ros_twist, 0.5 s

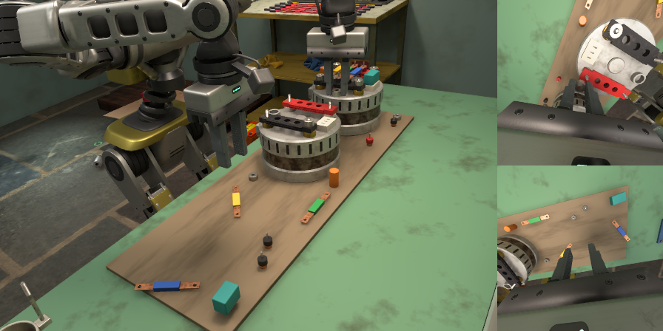R 510 -290 1033, 0 0 -100, 3 -100 0, 31. L 513 48 1014, 0 0 -100, -97 -26 0, 19. Base. Camera 890 -689 1338, -56 64 -52, 79 61 -10

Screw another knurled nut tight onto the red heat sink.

right_twist: {linear: {x: 0.000, y: 0.000, z: 0.000}, angular: {x: 0.00, y: 0.00, z: 0.00}}
right_gripper: {position: 0.031}
left_twist: {linear: {x: -0.015, y: -0.016, z: -0.008}, angular: {x: 0.01, y: 0.00, z: 0.13}}
left_gripper: {position: 0.013}
cmd_vel: {linear: {x: 0.000, y: 0.000}, angular: {z: 0.000}}
